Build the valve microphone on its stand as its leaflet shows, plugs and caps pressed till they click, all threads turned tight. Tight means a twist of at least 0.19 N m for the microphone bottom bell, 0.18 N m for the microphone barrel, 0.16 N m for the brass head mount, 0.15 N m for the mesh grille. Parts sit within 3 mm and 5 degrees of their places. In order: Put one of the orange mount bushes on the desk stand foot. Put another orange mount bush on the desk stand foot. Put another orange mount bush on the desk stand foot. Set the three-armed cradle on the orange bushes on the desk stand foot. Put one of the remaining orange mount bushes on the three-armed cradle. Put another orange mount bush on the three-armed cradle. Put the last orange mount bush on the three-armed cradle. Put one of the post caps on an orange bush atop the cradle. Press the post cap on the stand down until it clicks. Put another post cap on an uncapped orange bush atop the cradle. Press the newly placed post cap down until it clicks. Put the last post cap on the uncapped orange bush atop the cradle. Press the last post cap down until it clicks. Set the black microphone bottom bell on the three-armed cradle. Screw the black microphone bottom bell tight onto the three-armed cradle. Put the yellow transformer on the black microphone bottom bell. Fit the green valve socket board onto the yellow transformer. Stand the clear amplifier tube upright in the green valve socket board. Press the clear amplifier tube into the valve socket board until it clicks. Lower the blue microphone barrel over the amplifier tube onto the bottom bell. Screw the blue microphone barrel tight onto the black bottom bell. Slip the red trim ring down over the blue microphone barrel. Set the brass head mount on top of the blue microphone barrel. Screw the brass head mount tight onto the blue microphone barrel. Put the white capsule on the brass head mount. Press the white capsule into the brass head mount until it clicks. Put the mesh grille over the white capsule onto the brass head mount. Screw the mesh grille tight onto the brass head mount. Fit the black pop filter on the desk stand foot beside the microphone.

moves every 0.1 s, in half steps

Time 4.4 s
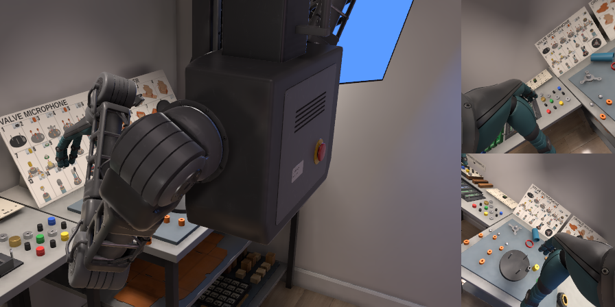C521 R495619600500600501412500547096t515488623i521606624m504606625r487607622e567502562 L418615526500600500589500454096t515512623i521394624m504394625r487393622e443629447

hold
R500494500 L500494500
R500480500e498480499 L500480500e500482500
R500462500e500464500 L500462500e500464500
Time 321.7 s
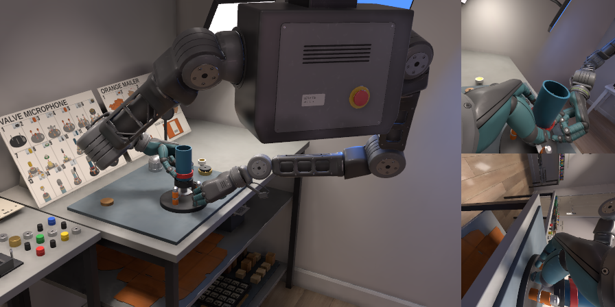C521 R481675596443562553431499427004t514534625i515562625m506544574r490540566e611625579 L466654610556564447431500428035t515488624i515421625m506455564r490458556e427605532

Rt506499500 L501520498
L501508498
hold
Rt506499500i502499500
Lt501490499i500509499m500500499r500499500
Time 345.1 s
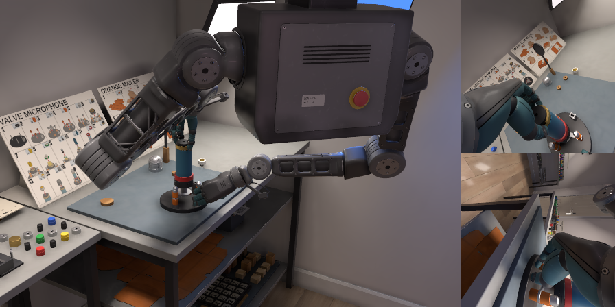C521 R480675596442562553432499427004t514533624i515561626m506544574r490540566e611626579 L468630608499600501554501416041t516481624i524426626m506425625r490460562e428609517

Ri502500500 L499502494498602499500i499509498r500500497e419404445
L501504496498604499500r500500497
L500504497498606499500
L501502498498604499500r500499498
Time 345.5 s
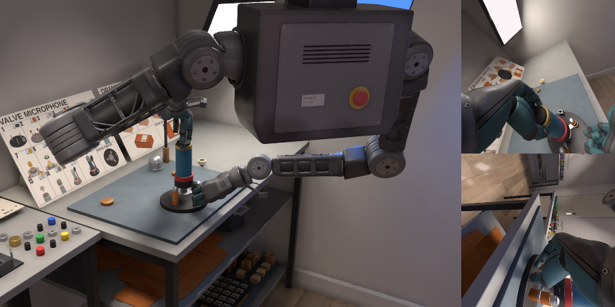C521 R480675596442562553432499427004t514533624i516561625m506544574r490540566e611625579 L468630608498600500484500401041t516481624i524426625m506425625r490460558e414591508

L501502498500598497500e463428513
L501502498500594497500e473444530
L498502499498592499500t500482496r500499499
L500504500498594499500
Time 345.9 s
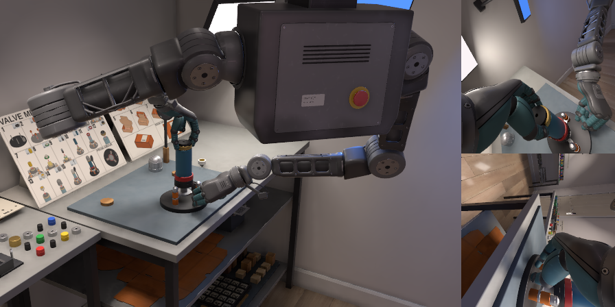C521 R480675596443562553431499427005t514533624i516561625m506544574r490540566e611626578 L468630608498600501426499433041t516481625i524426625m506425625r490458557e408580513

L503504500498600499500
Ri501500500 L501502498498604499500i499508499r500499499
L503502500497606500500
L503502500497606500500
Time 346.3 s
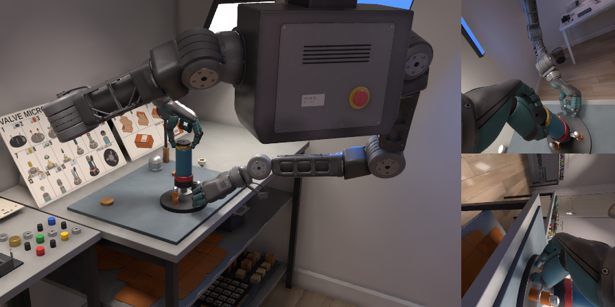C521 R480675596443562553431499427005t514533624i515561625m506544574r490540566e611626578 L467630608499600501400499497041t516481624i524426625m506425625r490457556e413587527

Rt506499501 L503504500497608500500
L502504497497604500500
Ri501499501 L504502498499574502500
L504502498499534502500
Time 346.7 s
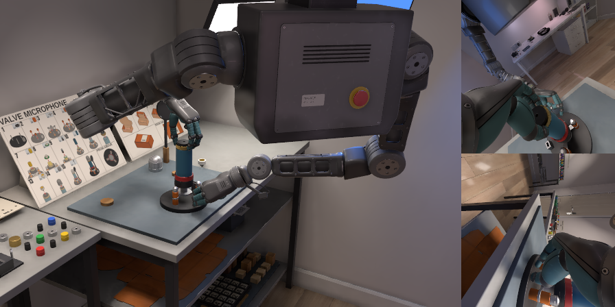C521 R480675596443562553431499427004t514534624i515562625m506544574r490540566e611626578 L468630608500600501420499560041t516481624i524427625m506426625r490457556e419589543

hold
hold
Rt506499500 Lt499485497i499506499m500507499
L502504497499496502500t500494499i500503499m500503499
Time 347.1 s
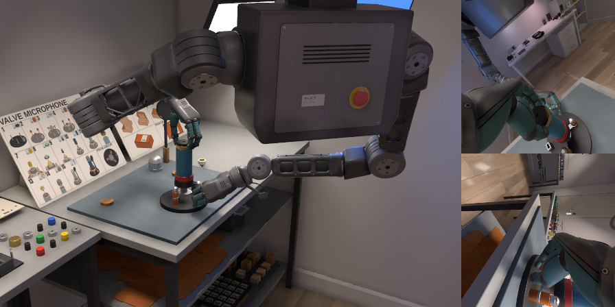C521 R480675596442562553432499427004t514533625i515560626m506544574r490540566e611626578 L468630608499600501422499563041t516482624i524427625m506426625r490457556e420589544

L502504497499490502500t500501500i500499500m500499500e493494493
L501502498500478500500t500502500i500497500m500497500
Ri501501500 L503502500500446500500t500504500i500495500m500495500
L501502498500412500500t500504500i500493500m500495500r500501504
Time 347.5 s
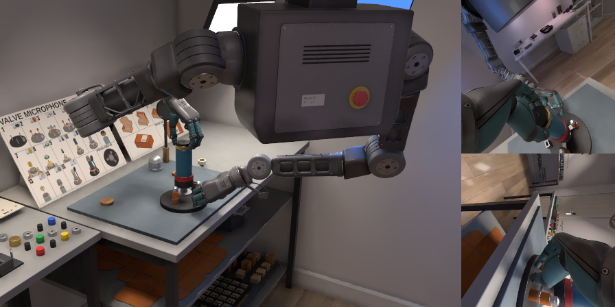C521 R480675596442562553432499427004t514533624i515560626m506544574r490540566e611625579 L468631608499600500412499547047t516485624i524423625m506423625r490457556e417589540

L500502497502394501500r500501505
L500500497503392500500t499501500i500498500r500501505
L501500498503392500500r500501505
L501500498503392500500r500501505
